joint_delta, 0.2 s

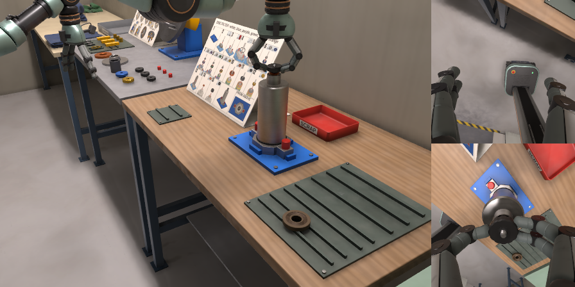R joints 54 10 43 6 -98 51, 659 -340 234, -1 0 -100, 53 -85 -1, 30, tips 0 -25 129, 12 22 131, -12 23 130. L joints 10 5 105 5 -115 91, 458 260 180, 0 0 -100, 0 -100 0, 126, tips 0 75 145, 12 -74 147, -12 -74 147. Torso joints 928. Base. Camera -168 -852 550, 66 58 -48, 64 -76 -3

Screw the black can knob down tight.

R499501500502500785485t500511495i500492497m500492497 L500500501500500500500 B500500500
